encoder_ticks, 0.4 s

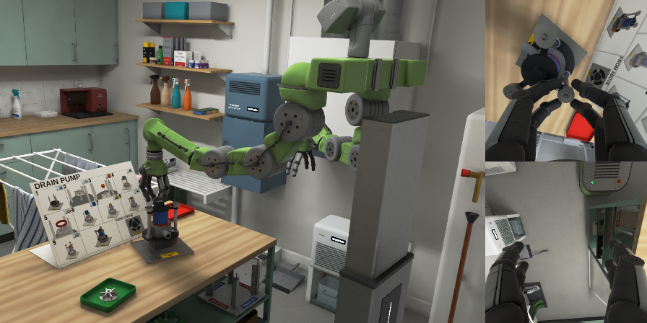R joints 27 -13 89 37 121 146 4, 465 -394 210, 0 0 -100, 0 100 0, 126, tips 18 -74 147, 18 74 147, -18 74 147, -18 -74 147. L joints 8 36 29 42 129 137 -39, 646 276 183, 0 0 -100, 94 35 0, 14, tips 18 15 147, 18 -15 147, -18 -15 147, -18 15 147. Torso joints 847. Base. Camera -619 1205 759, 65 -72 -26, -73 -68 5
2357,1896,3056,2466,3428,3712,2095,126,18,-74,147,18,74,147,-18,74,147,-18,-74,147,2139,2459,2382,2521,3511,3602,1605,14,18,15,147,18,-15,147,-18,-15,147,-18,15,147,847,0,0,2048

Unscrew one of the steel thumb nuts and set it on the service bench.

2357,1896,3056,2466,3428,3712,2095,126,18,-74,147,18,74,147,-18,74,147,-18,-74,147,2139,2447,2407,2502,3520,3588,1443,14,18,16,147,18,-15,147,-18,-15,147,-18,15,147,847,0,0,2048
